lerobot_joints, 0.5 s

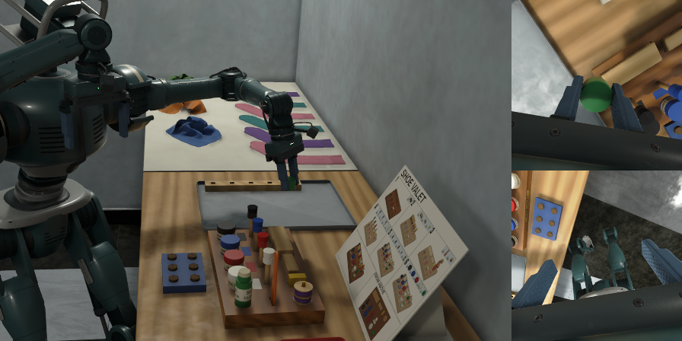R joints 123 30 -83 91 -59 112 -105, 397 -117 399, 0 0 -100, -10 -100 0, 110. L joints 95 75 -89 102 -96 83 33, 478 415 171, 25 4 -97, 12 -99 -1, 35. Torso joints 359. Base. Camera 1449 -822 859, -61 69 -39, 73 68 5
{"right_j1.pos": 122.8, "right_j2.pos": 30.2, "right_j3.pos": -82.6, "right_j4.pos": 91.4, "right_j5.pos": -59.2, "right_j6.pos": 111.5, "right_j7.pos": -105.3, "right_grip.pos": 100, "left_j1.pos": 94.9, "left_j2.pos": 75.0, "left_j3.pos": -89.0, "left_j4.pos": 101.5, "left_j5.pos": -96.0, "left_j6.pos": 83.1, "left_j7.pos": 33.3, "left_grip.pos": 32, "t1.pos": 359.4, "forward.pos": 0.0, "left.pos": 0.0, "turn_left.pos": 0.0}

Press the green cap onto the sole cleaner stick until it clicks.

{"right_j1.pos": 122.8, "right_j2.pos": 30.2, "right_j3.pos": -82.6, "right_j4.pos": 91.3, "right_j5.pos": -59.2, "right_j6.pos": 111.6, "right_j7.pos": -105.4, "right_grip.pos": 100, "left_j1.pos": 97.5, "left_j2.pos": 56.2, "left_j3.pos": -88.7, "left_j4.pos": 95.9, "left_j5.pos": -96.0, "left_j6.pos": 87.0, "left_j7.pos": 46.2, "left_grip.pos": 0, "t1.pos": 358.9, "forward.pos": -0.1, "left.pos": 0.0, "turn_left.pos": 0.0}
